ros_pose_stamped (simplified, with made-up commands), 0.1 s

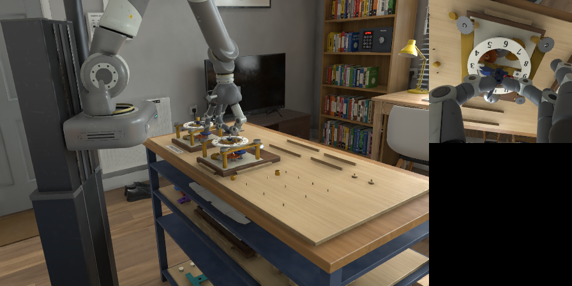R 399 234 139, 4 2 -100, -64 77 -1, 9, tips 0 -20 159, 30 94 176, 0 13 160, -30 96 176. Base. Camera 357 -942 461, -1 95 -30, 100 -1 -5
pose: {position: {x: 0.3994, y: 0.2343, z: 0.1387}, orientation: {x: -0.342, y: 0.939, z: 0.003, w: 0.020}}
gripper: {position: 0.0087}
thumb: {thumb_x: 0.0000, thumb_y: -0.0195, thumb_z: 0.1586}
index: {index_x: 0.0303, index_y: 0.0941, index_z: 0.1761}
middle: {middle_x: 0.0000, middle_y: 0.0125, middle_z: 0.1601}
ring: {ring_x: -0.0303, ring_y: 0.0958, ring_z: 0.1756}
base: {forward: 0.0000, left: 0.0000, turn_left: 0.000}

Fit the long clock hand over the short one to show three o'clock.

pose: {position: {x: 0.3995, y: 0.2344, z: 0.1337}, orientation: {x: -0.342, y: 0.939, z: 0.003, w: 0.021}}
gripper: {position: 0.0000}
thumb: {thumb_x: 0.0000, thumb_y: -0.0105, thumb_z: 0.1533}
index: {index_x: 0.0303, index_y: 0.0942, index_z: 0.1761}
middle: {middle_x: 0.0000, middle_y: -0.0010, middle_z: 0.1526}
ring: {ring_x: -0.0303, ring_y: 0.0954, ring_z: 0.1757}
base: {forward: -0.0001, left: 0.0000, turn_left: 0.000}
